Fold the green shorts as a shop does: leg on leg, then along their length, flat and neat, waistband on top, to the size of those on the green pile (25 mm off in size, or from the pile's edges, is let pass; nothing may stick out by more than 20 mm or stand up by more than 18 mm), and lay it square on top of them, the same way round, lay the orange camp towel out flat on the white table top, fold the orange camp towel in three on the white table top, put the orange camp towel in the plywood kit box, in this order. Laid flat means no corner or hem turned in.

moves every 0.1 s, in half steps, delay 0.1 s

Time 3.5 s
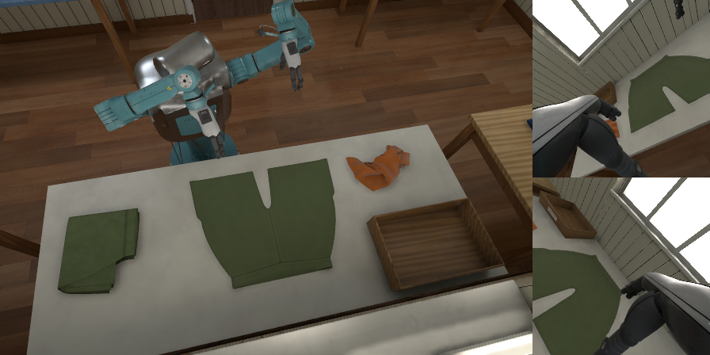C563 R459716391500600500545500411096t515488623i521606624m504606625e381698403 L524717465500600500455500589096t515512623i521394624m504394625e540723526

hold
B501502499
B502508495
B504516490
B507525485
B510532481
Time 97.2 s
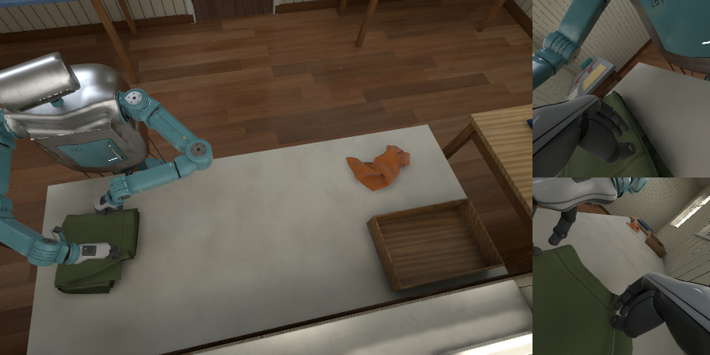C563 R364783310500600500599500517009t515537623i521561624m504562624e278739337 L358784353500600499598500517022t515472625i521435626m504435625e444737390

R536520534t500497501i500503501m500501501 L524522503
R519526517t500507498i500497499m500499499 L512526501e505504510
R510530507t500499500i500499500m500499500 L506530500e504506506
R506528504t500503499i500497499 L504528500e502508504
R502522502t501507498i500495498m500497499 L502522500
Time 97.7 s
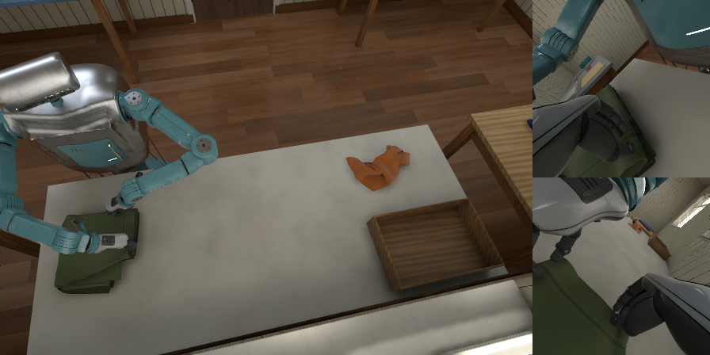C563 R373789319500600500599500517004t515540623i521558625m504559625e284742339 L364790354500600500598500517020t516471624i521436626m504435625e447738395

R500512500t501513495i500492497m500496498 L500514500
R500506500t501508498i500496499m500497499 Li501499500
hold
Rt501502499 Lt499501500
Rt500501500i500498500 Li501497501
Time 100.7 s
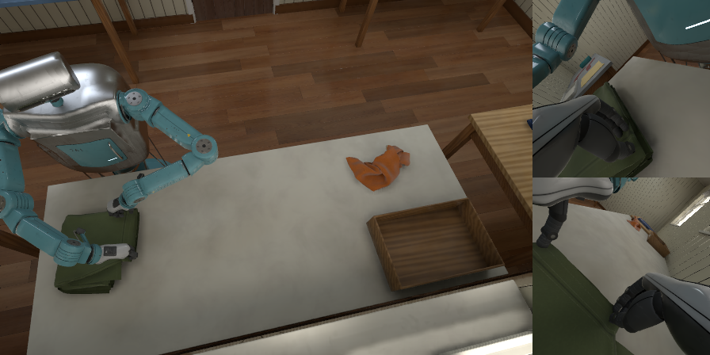C563 R374792311500600500599500517001t517540624i521556625m504557625e291743341 L364792354500600499598500518020t514471625i521435626m504436625e447739396

Li501499500m500499500
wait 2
Lt501502500
R500502498 L500504502i500499501m500500501
R500496498 L500498502
R500488498 L500488502
R500476500 L500478500
R500468502 L500470500t500500499i499500500
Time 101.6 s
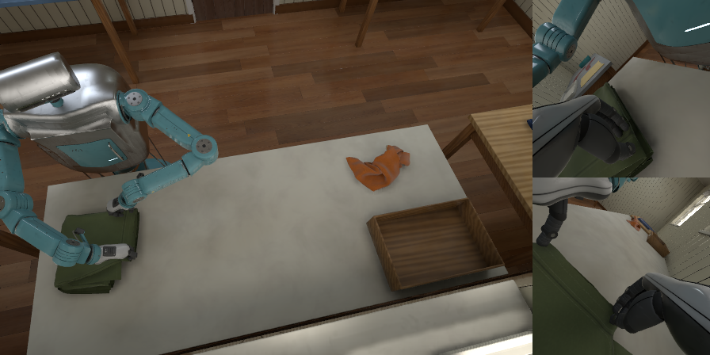C563 R374791310500600500599500517002t516539624i521556625m504557625e291743341 L364790354500600500598500517022t515472625i522434626m504436626e447739395

R500466500 L500466500t500499500i499501500
R500468500t500497500i500501501 L500466500
R500468500t500496500i500502501m500502501 L500468500i500501499
R500468500e500476496 L500468500
R500466500m500501500e500474496 L500468500
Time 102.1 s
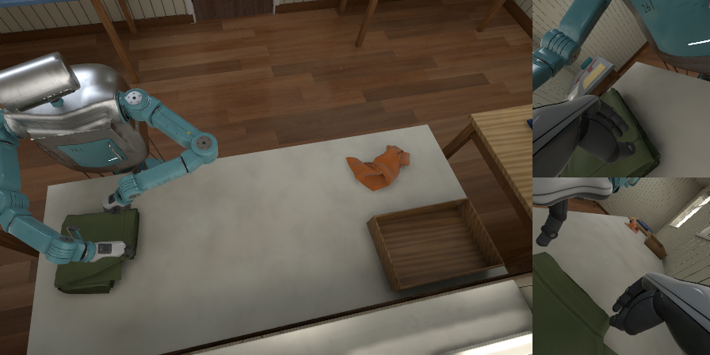C563 R374782310500600500599500517006t515536625i521558626m504558625e290739340 L364782354500600500598500517021t515471625i521436625m504436626e448736395

R500470500 L500470500
R500478500 L500478500
R500484498 L500484498
L500492500
hold
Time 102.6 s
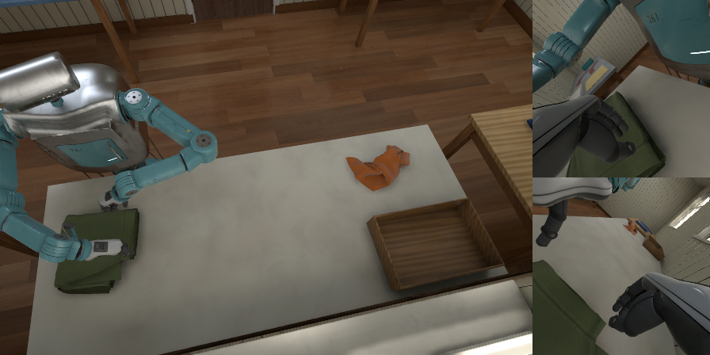C563 R374776310500600500599500517008t515535625i521558626m504558625e290734339 L364776354500600500598500517021t515471625i521436625m504436626e448733395

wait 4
L500502498
hold
hold
hold
R500500498500506500500 L492500500t500499500
R498500496500512500500t500501500 L484500497i500501501m500501500
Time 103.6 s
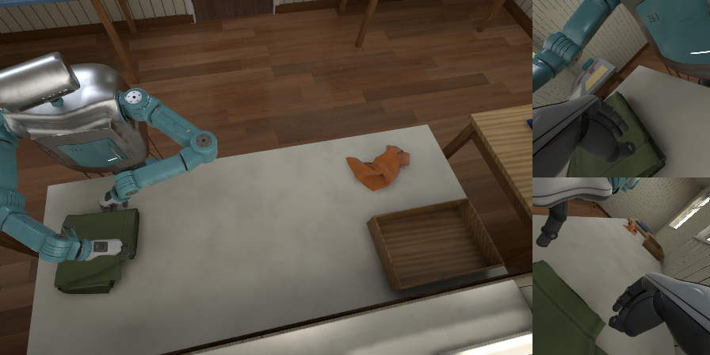C563 R374776310500600500599500517008t515535625i521558626m504558625e290734339 L364776354500600500598500517021t515471625i521436625m504436626e448733395

R494502492500516500500 L472500496t500496499i500501500m500502499
R493502488500518500500i500499500 L462500494t500499500m500502500
R493504484500520500500 L450500493i500501500m500501500e470496460
R491506481500522500500 L440502491t499500500i500502500m500501500e464494454
R489508479500524500500 L434502490t500496499i500503499m500501499
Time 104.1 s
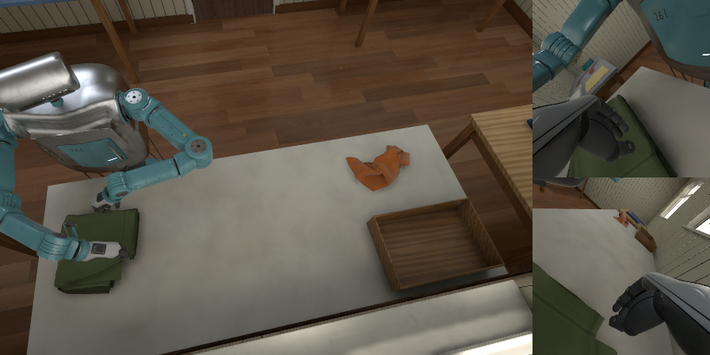C563 R373776308500600500600500503007t515536625i521558626m504558625e287734338 L356776353500600500598500517017t515469624i521437625m504437625e443732388

R489508479500524500500m500499500 L432502490t500498500i500502500m500502500
R489510479500526500500 L432502490t500496499i500502499m500502499
R491510481500526500500t500501500i500499500m500501500 L432504490t500500501i500500501m500501501
R491512479500526500500m500499500 L433506488t500497500i500502500m500501500
R489512479500526500500 L431506488t501491497i500505498m500503499
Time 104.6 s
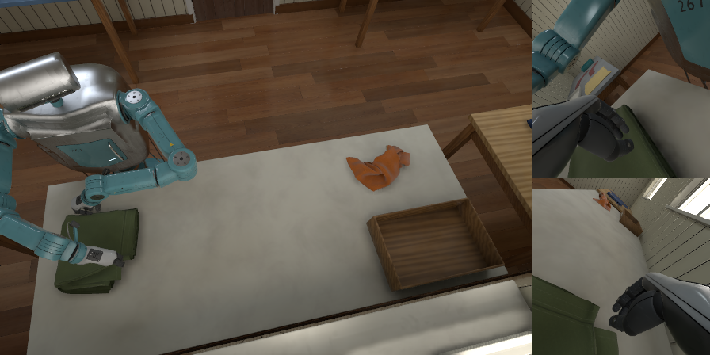C563 R370778302500600500598500480006t515536625i521557626m504557625e283735337 L338777350501600500599499517011t515466624i521440625m504439625e430733375

R489516479500526500500e486496497 L425508488t500498500i500501500m500501500e436500462
R489516479500524500500i500499500m500501500 L421512488t500501501i500500501m500501501e432500464
R489518479498522500500m500499500 L425516488t499500500i500500501m500501500e432504470
R489522481498522500500 L431520488t500501501i500501500m500502500e437510477
R493524486500520500500m500499500 L446522491500500502500e451512483
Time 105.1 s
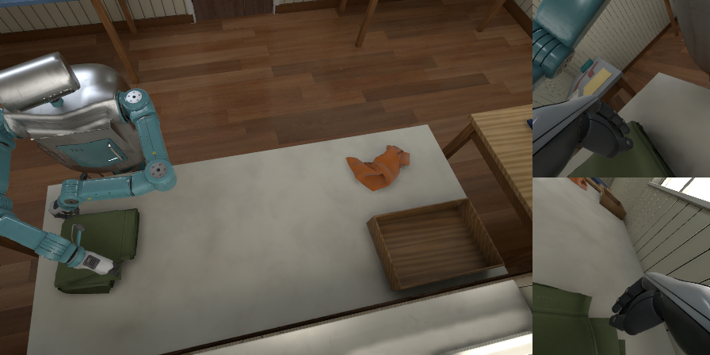C563 R368782297500600500591500459004t515537625i521556626m504557625e280734337 L319779347501600500599499517007t515463624i521441625m504441626e412733365

R495524490500518500500t500501500 L464526494t500502501m500499500
R498526496500512500500 L480530497t500497499i500503500m500501500
R498526498500508500500 L490534499t500499500i500502500
R498526500 L496536502t500496499
R500522500500502500500 L498534500t500500501m500501500
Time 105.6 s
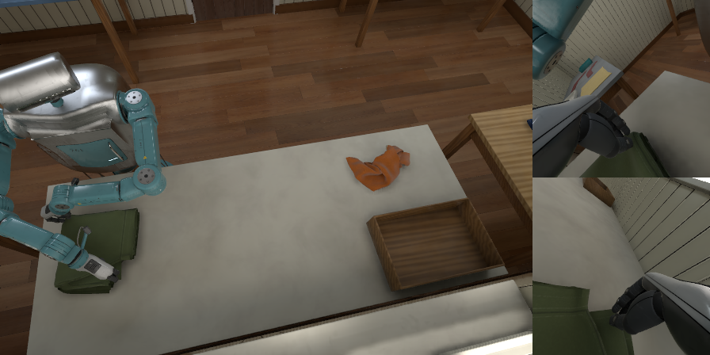C563 R366789295500600500584500446003t515538625i521556626m504556625e280737337 L310787345500600500599500517004t515462624i521444625m504443625e404737363

R500516500 L498524500m500501500
R500510500 L500518500
R498506498 Lt500502500
R498502496
R496500494 Li501499501
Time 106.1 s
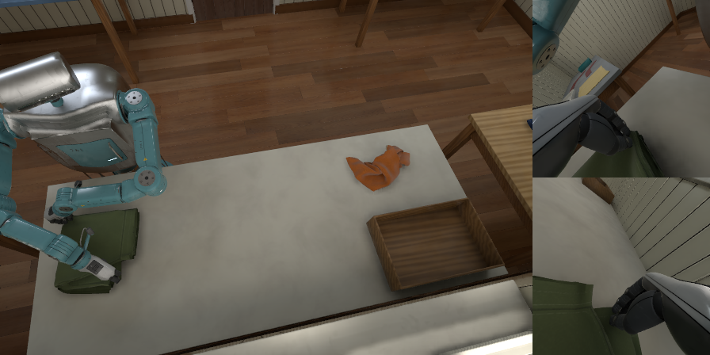C563 R366793295500600500584500445003t515538625i521556626m504556625e280739337 L309791345499600500599501517002t515461625i521445625m504444625e403740363

R494500492 Li501498501
R492500492
R492500492 Li500498501
R492500492t499500500
R492500492 Lt500502501
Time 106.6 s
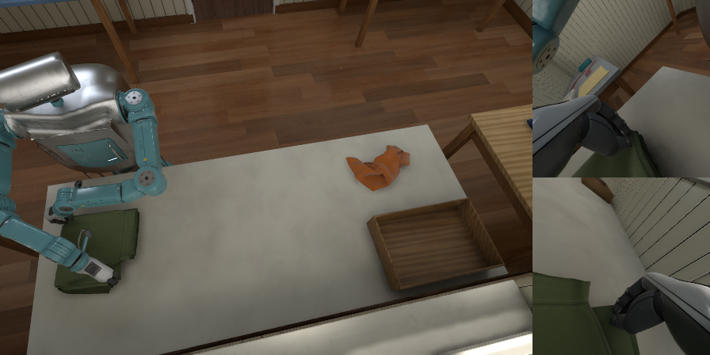C563 R365792293500600500584500445003t516538625i521556626m504556625e279739337 L309791345499600500599501517002t515461624i522445625m504444625e403740363

R492502492
R492502492
R492502492 Lt500503500
R492500492
R494500492 Li499498500
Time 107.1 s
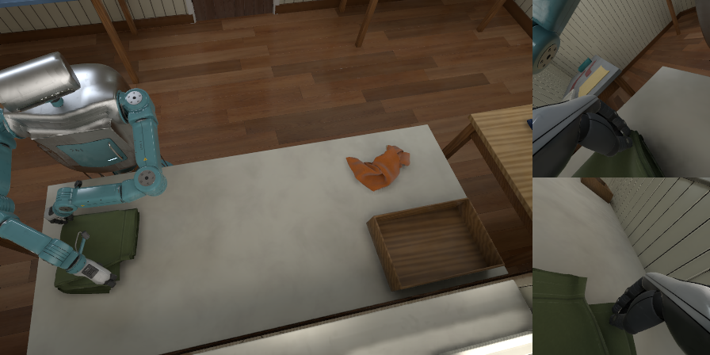C563 R363792291500600500584500445002t516538624i521556626m504556625e279739337 L309791345499600500599501517002t515461624i521444626m504444625e403740363

R496502494 Lt500503501m499500501
R498502498t498499499
Li501500500
Lt501497499i500504499m500502499
Rt498498500 Lt501493498i500507498m501503499
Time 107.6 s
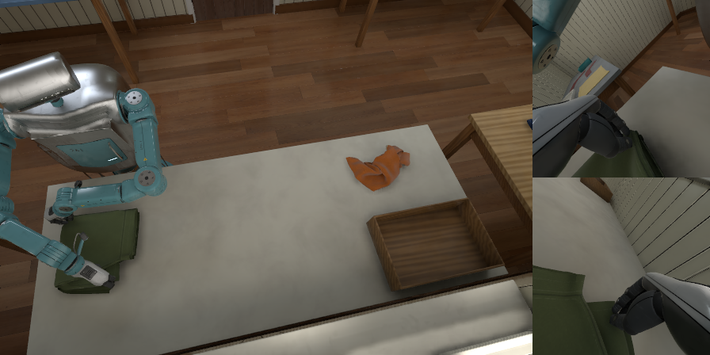C563 R362792290500600500584500445002t516538624i521556626m504556625e278739337 L309791345499600500599501517003t515462624i521444625m503445626e403740363

Ri500498499 Lt501494498i500506498
Rt500503499i500495498m500499499 Lt500496499i500504499m500501499
Rt501508498i500493498m500497499 Lt500499500i500502500
Rt501512496i499492497m500496498 Lt500501500
Rt501511496i499493497 Li500499500
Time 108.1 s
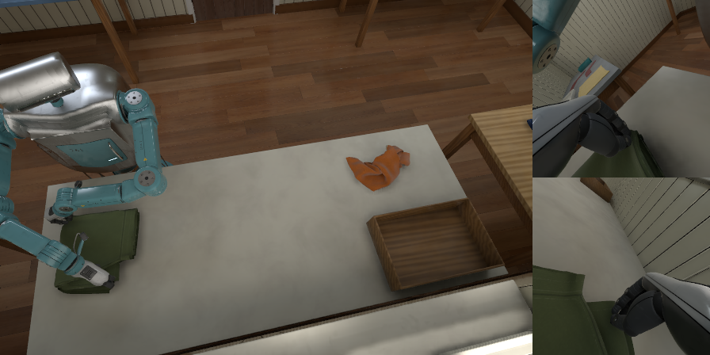C563 R362792290500600500584500445000t515540623i521552624m504555624e278739337 L309792345499600500599501517000t515459623i521448625m504446624e403740363

Rt501508497 Lt500501501m500500501
Rt502505498i500495498 Lt500502501
Rt502504499i500496499m500500501 Lt500499500i500501500
R500496500t501503499i500497499 Lt500501500i500501500
R502492500
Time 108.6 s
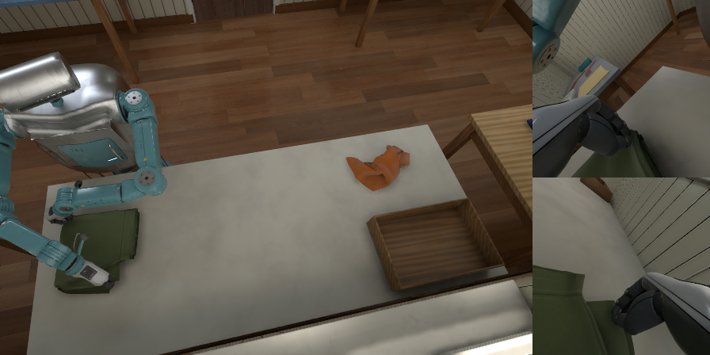C563 R362792290500600500584500445000t515542622i521552625m504552624e278739337 L309792345499600500599501517000t515459623i521447625m504446625e403740363

R504488502t501501500i500497499 Lt500502501i500499500
R506488504t501500501i500499500m500501501
R508492506t501499501 Lt500502501
R510498509t500497502i500504501m500503501
R511502511t500497501
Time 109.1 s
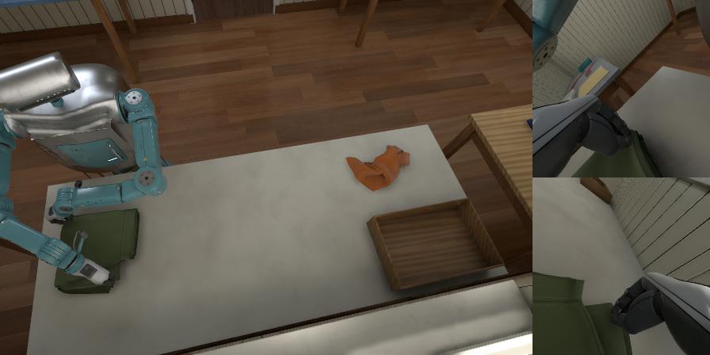C563 R363790291500600500584500445000t515541624i521552625m504553625e279738337 L309792345499600500599501517000t515459623i521447625m504446625e403740363

R513502511
R512502509
R508504506 Lt500503501
R504512502
R502516500
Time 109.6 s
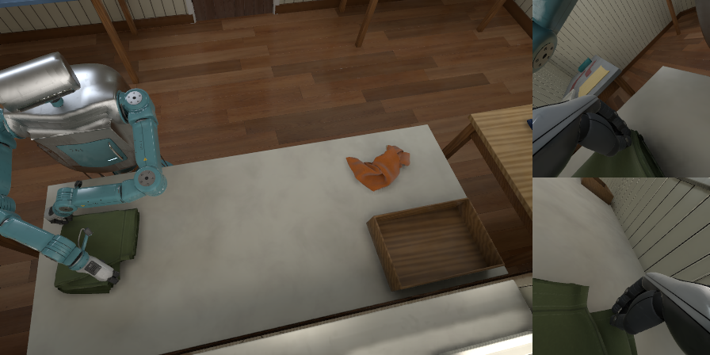C563 R366791294500600500584500445002t515538624i521556626m504556625e280738337 L309792345499600500599501517000t515459623i521447625m504446625e403740363

R500514500
R500510500
R498506498
R496502496
R494502494
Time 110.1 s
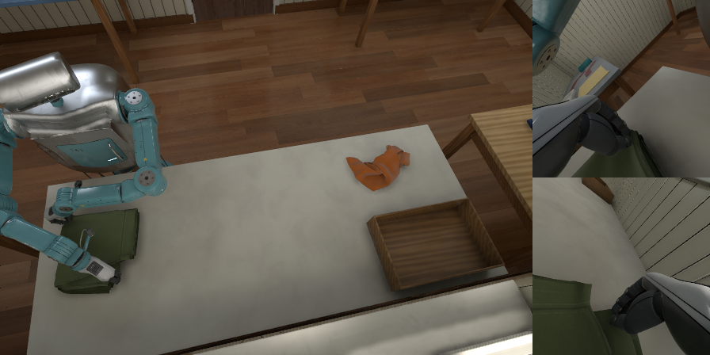C563 R366793294500600500584500446002t515538624i521556626m504555625e280740337 L309792345499600500599501517000t515459624i521447625m504446625e403740363

R490502493
R490502493
R490502493t500499500
R492502494
R490502493i499500499
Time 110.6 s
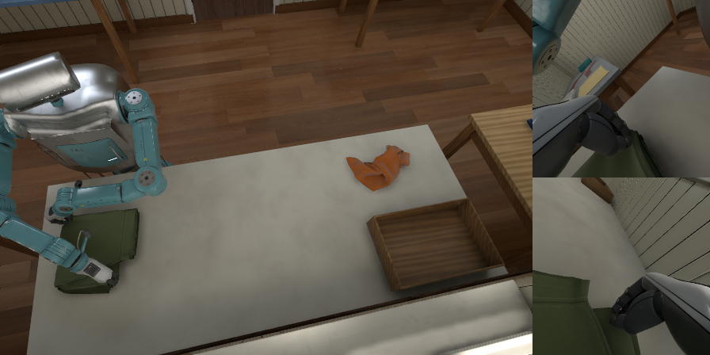C563 R364793292500600500584500445002t516538624i521556626m504556625e279740337 L309792345499600500599501517000t515459624i521447625m504446625e403740363

R490502493
R490502493t499499500e494494498
R492502494
R492502492
R494502494i501500501
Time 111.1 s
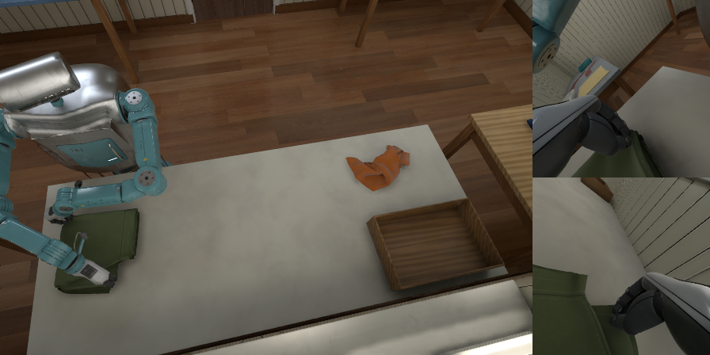C563 R362793291500600500584500445002t516538624i520556625m504556625e278739337 L309792345499600500599501517000t515459624i521447625m504446625e403740363

Rt498499501
R498502498
Rt497499501
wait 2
Rt497498500
hold
Rt496498500i500501500
R500500498t496498500 L500500498500500500500
hold
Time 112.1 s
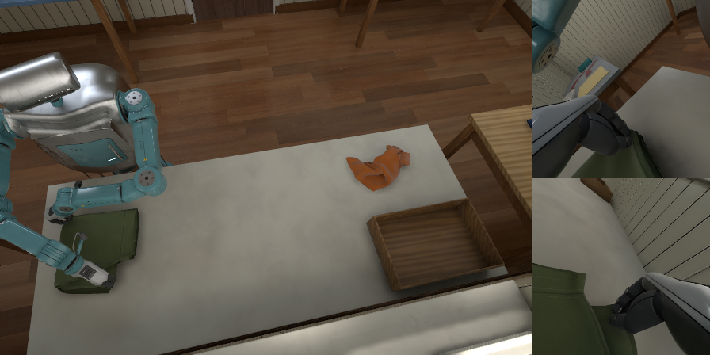C563 R361793291500600500584500445002t516538625i521556625m504556625e277739337 L309792345499600500599501517000t515459624i521447625m504446625e403740363

hold
R500502500
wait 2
R500498500t499495500i500503500m500503500 L502500500
R498492500t499495499 L502496500t500503500i500498500m500498500
R496484500500498500500t499495499 L502490498t500504500i500496500m500496500
R494478500500496500500t500496500 L500484498t500504500i500495500m500495500
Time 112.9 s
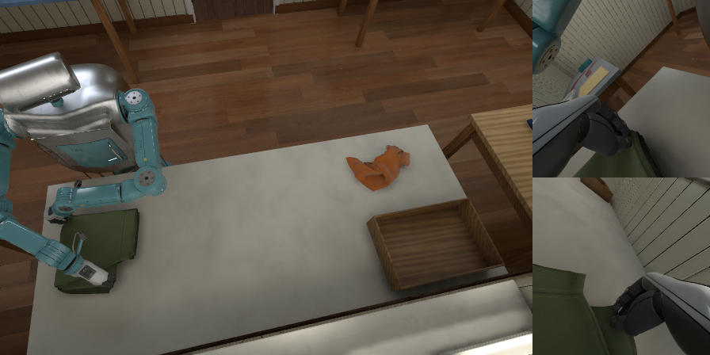C563 R361792290500600500584500445008t513535624i521558625m504558625e277739337 L309791345499600500599501517000t515461624i521447625m504446625e403740363

R490472501500490500500t501500501 L500480496t500504501i500495501
R482470501500484500500t502502501 L500478494i500497501
R470476502500480500500 L501484490
R456482504500478500500 L503488486
R434486504500476500500 L503492480
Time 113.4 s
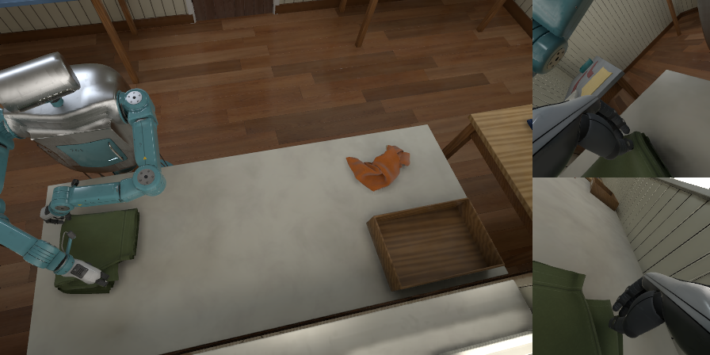C563 R357785291500600500589500455010t514534625i521559626m504558625e272736336 L309786344499600500599501517010t515466625i521441625m504441625e403738363

R415488507502474500500 L503494474
R407494507502474500500 L502498470
R405500507502474500500e421504512 L504502470
R401506509500474500500e421504516 L504506470
R401510509500476500500 L504510472
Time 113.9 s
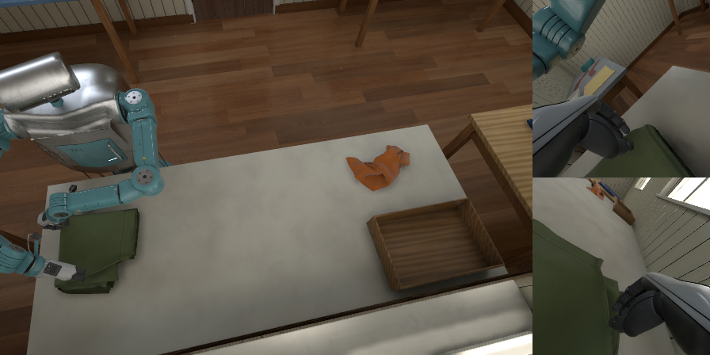C563 R336783292500600500597500476009t515535625i521559626m504558625e253738337 L310785337499600500599501517010t515466625i521441625m504441625e402738363

R422514506502478500500 L503512476
R446518503502482500500 L503516482
R468522502502488500500 L503518490
R478528503 L500522494
R488528499 L500520496
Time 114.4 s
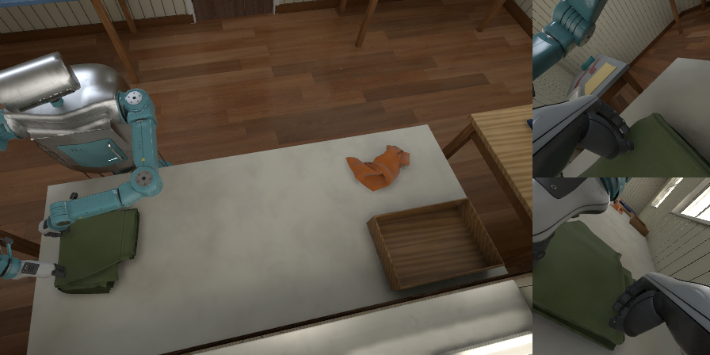C563 R318787294501600500600499494009t515535625i521559626m504558625e241741341 L311789332499600500599501517010t515466625i521441625m504441625e400740363

R494526500 L500518498
R498520500 L500514500t500499500
R498514500 L500512500
hold
hold
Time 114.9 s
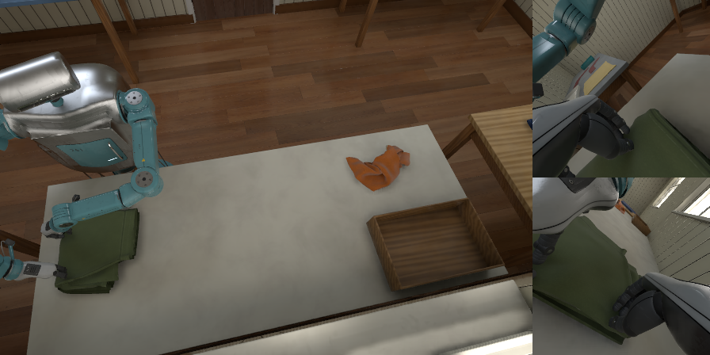C563 R316792294501600500600499494009t515535625i521559625m504558625e240743342 L311792331499600500599501517010t515466625i521441625m504441625e400742363

Rm499501500 Lt500499499
Lm501500501
Ri499500500
Rm500501501 L500510498
hold
R498508500500500502500t501501499 Lm500499500
Rm500502501
hold
Ri501500500 Lm499498501
L500508500
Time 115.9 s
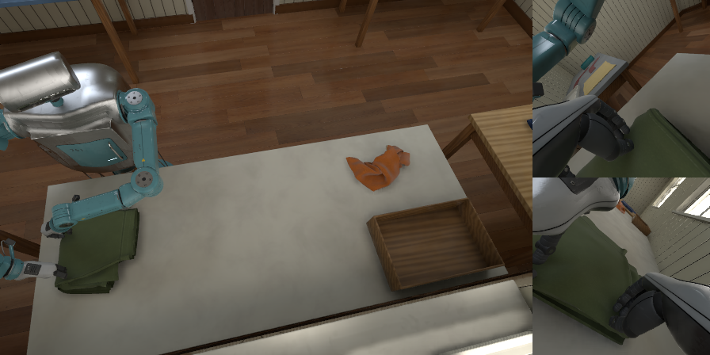C563 R316792294501600500600499494008t515535624i521559625m504559625e240743342 L311792331499600500599501517010t515466624i521441625m504442625e400742363

R498504498m501502501 L500506500t500498501
R498498498t500499501 L500500498i500501500
R498492500 L502492498
R500484500 L502486500i500501500m500499500
R500476500 L502476500i500499500e506482498
R502470500m499500500 L504470500t499500499e506478498
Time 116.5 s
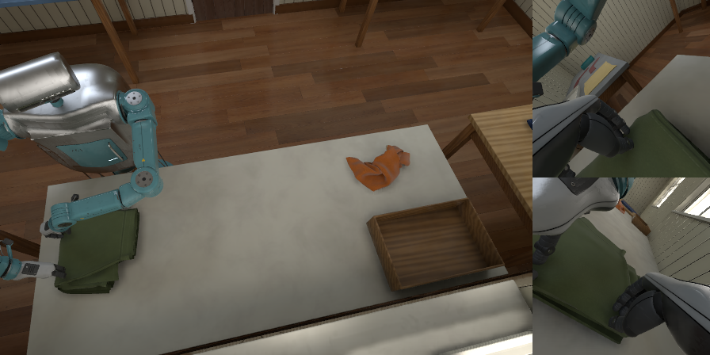C563 R316789294500600500600500494010t515534625i521559625m505560626e240743341 L311789331500600500599501517008t516464625i521442625m504440626e400741363

R502468500500504500500m499499499 L506470502t500502500e508480498
R502470502500510500500t500498500i500503500m500502499 L510470503t500504500i500497500m500498500
R502472502500514500500 L516470505t500504500
R506472504500518500500t500496500i500504500m500504500e488478501 L522470507t500504500i500496500m500497500
R508472506500520500500i500503500 L528472510t500503500m500497500
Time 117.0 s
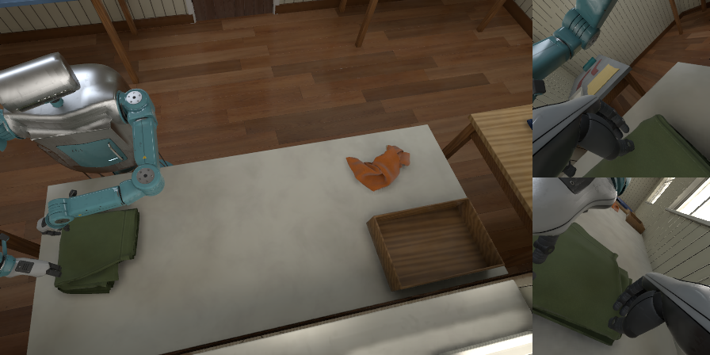C563 R317781294500600500599500487014t515533625i521561625m504562625e239739341 L314781332499600500599501517014t515467625i521439625m504438626e403736363

R508470508500520500500t500496500i500504500m500503500 L535472512t500504500i500497500m500497500
R509472511500520500500t500496500m500503500 L541472514t500504500i500497500m500497500
R511472513500520500500t500496500i500503500m500503500 L549474517i500497500m500497500
R511474513500520500500t500496500i500503500m500503500 L555474519t500504500i500496500m500496500
R513474515500520500500t500497500i500504500m500503500 L561474521
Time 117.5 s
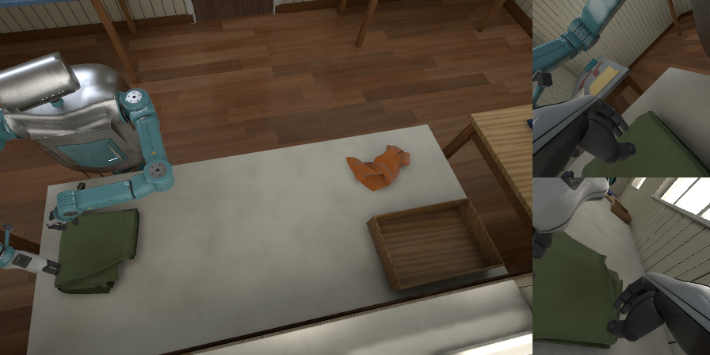C563 R319774297500600500595500468024t515527625i522566625m504566625e236734341 L324774336499600499598501517024t515473625i521434625m504434626e413733366

R513474517500520500500t500497500i500504500m500504500 L565474524t500504500i500496500m500496500e560484531
R515476519500520500500t500497500 L571476524e560484535
R515478519502518500500t500496500i500503500m500504500 L573478526t500504500i500496500m500496500e560488539
R515480517502516498500t500496500i500503500m500503500 L569480524
R513482515500514500500m500503500 L559482521t500503500i500497500m500497500
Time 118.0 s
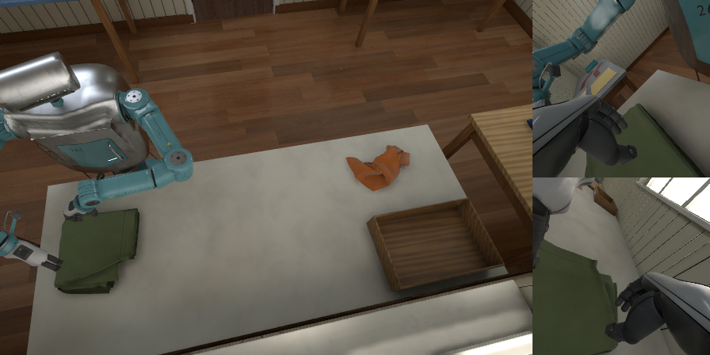C563 R323767302500600500588500452034t515522625i522571625m504572625e236730341 L342767342499600499599501517034t515477625i521429625m504428626e429729374

R509486513500512500500t500497500i500502500m500502500 L547488517t500503500i500498500
R508492508500508500500 L533492512
R504496504 L520496505
L510498503
hold
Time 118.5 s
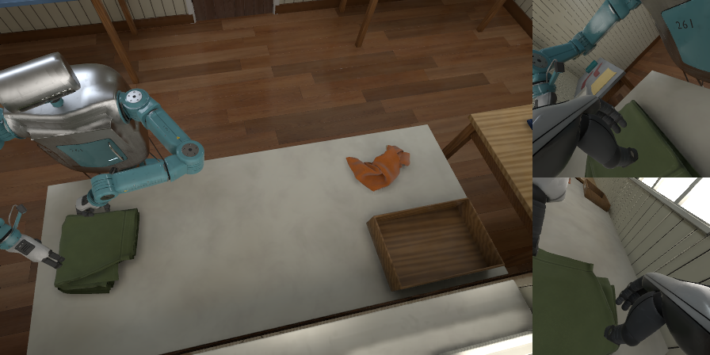C563 R325765304500600500584500445040t515519625i522574625m504574625e237728341 L352765345499600500599501517040t515481625i521426625m504426626e438729382

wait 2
B500501500
B500504500
B500509500
B499514500
B499519500
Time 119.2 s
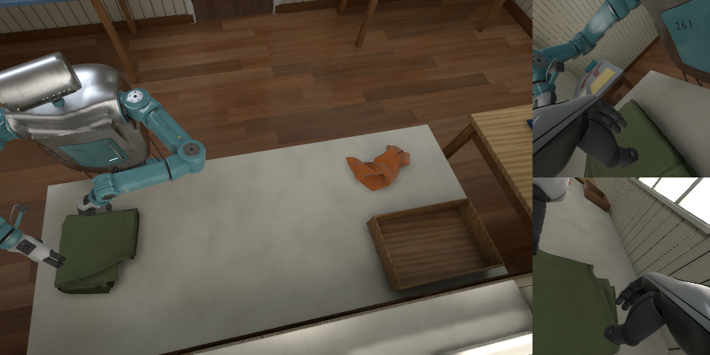C563 R326765304500600500584500446040t515519625i522574625m504574625e239728341 L354765346499600500599501517040t515481625i521426625m504426626e440729382

B499524500
R502500500 B499528500
B498532500
B498537500
B498541499
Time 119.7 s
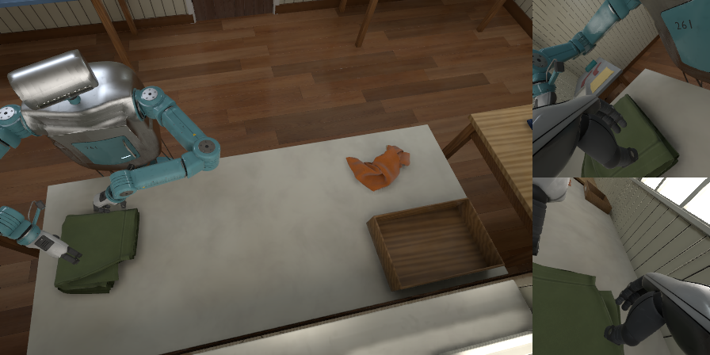C563 R340765308500600500584500446040t515519625i522574625m504574625e252728345 L367765349499600500599501517040t515481625i521426625m504426626e453729386

B498545499
B498549500
B497553500
B497556500
B497559500
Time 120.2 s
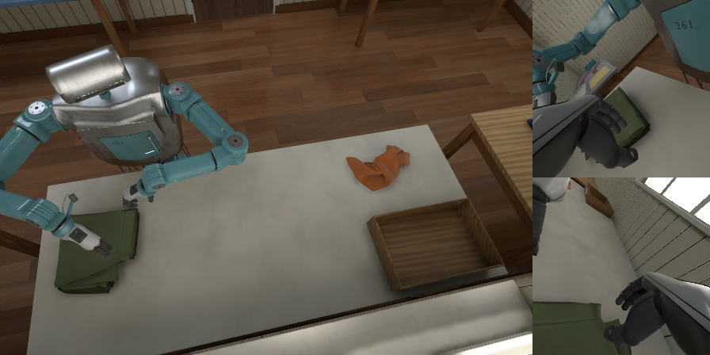C563 R365765315500600500584500446040t515519625i522574625m504574625e277728351 L392765356499600500599501517040t515481625i521426625m504426626e478729392

B497561500
B497564499
B497566499
B497568500
B497570500
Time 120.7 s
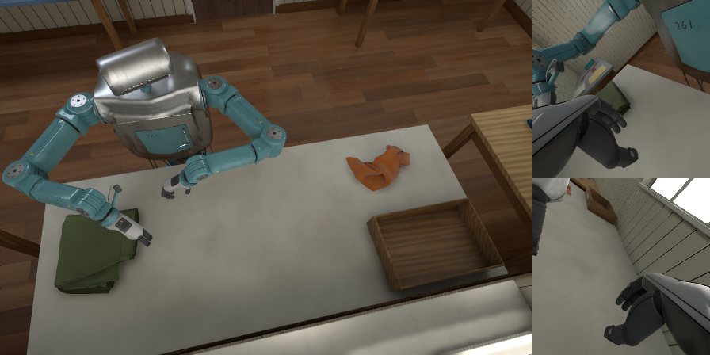C563 R398765323500600500584500445040t515519625i522574625m504574625e311728360 L426765365499600500599501517040t515481625i521426625m504426626e512729401

B496572500
B496572499
B497573499
B497573500
B496573500
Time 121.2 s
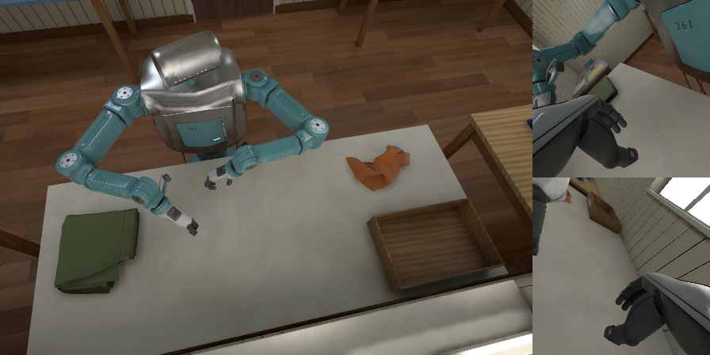C563 R437765333500600500584500445040t515519625i522574625m504574625e349728370 L464765375499600500599501517040t515481625i521426625m504426626e550729411

B496573500
B497572499
B497571499
B497570500
B496568500
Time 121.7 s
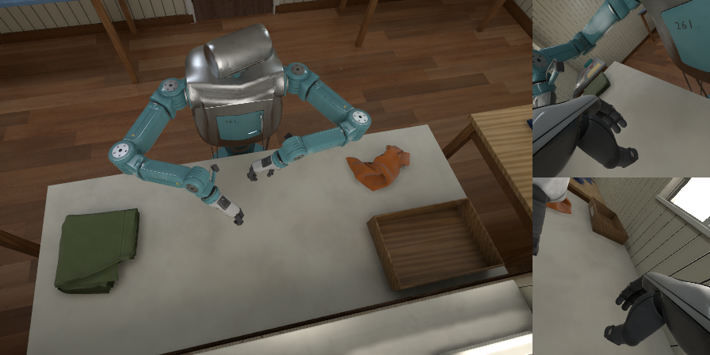C563 R476765343500600500584500445040t515519625i522574625m504574625e388728381 L504765385499600500599501516040t515481625i521426625m504426626e589729420

B497566500
L498500500 B497563500
B497561499
B497558499
B497555500
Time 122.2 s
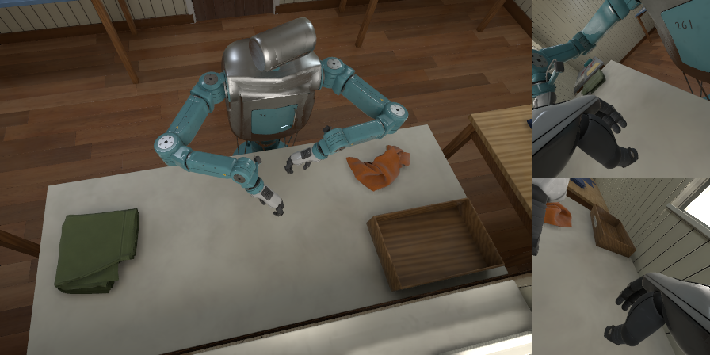C563 R511765352500600500584500445040t515519625i522574625m504574625e423728390 L539765394499600500599501516040t515481625i521426625m504426626e624729429

B498552500
B498549500
B498545500
B498540500
B498536499
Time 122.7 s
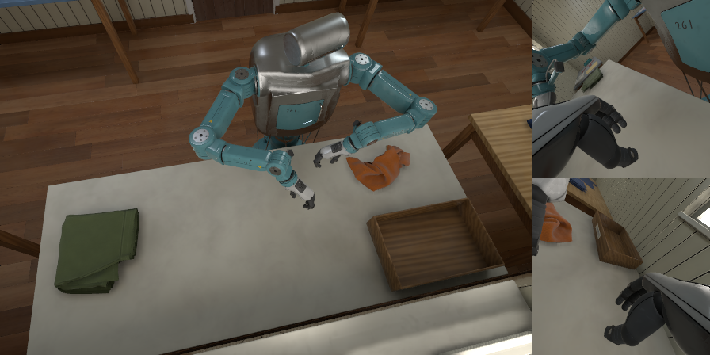C563 R539765359500600500584500445040t515519625i522574625m504574625e451728397 L566765401499600500599501516040t515481625i521426625m504426626e652729436

B498532499
B499527500
B499523500
B499518500
B499513500
